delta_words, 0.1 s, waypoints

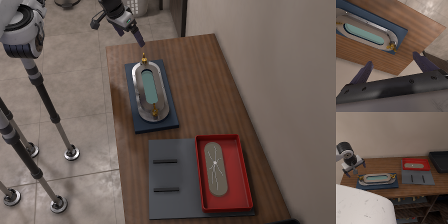R -130 801 937, 32 95 6, -69 19 70, 110. Camera 990, 1 80 60, 100 -1 0

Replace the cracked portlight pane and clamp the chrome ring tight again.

done
